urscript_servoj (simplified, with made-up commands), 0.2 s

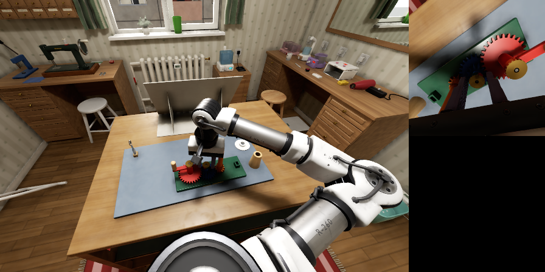R joints 68 92 -77 133 -80 98 -107, 582 -7 80, 0 0 -100, 10 99 0, 36. Torso joints 588. Base. Head 0 44. Camera 253 0 543, 72 0 -70, 0 -100 0
servoj([1.1829, 1.6016, -1.3473, 2.3284, -1.3944, 1.7096, -1.8757])
rq_move(172)
set_torso([0.588])
set_base([0.000, 0.000, 0.0000])
set_head([-0.0012, 0.7705])

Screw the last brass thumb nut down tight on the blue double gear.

servoj([1.1844, 1.6137, -1.3513, 2.3243, -1.3876, 1.6995, -2.3460])
set_base([0.000, 0.000, 0.0001])
